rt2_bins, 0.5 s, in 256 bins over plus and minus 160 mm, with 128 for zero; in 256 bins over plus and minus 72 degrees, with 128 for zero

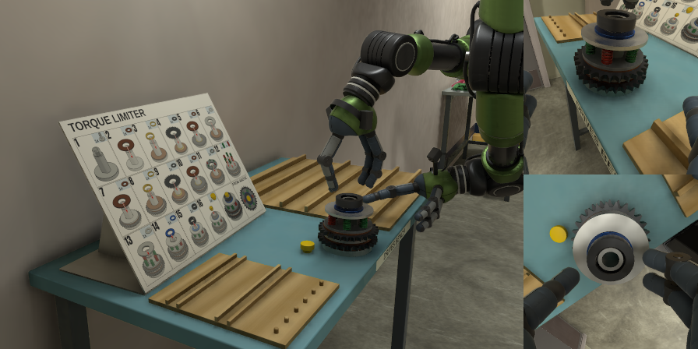R 315 237 130, 0 0 -100, -57 -82 0, 55, tips 0 -36 145, 12 36 147, -12 36 146. L 253 144 57, 53 81 -26, 84 -55 0, 126, tips 0 75 146, 12 -74 147, -12 -74 147. Base. Camera 45 1079 392, 46 -85 -28, -88 -47 0

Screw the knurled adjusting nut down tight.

0 128 129 128 128 128 128 144 128 128 128 128 128 128 128 128 128 129 129 128 128 128 128 0 128 128 128 128 128 128 128 128 128 127 128 128
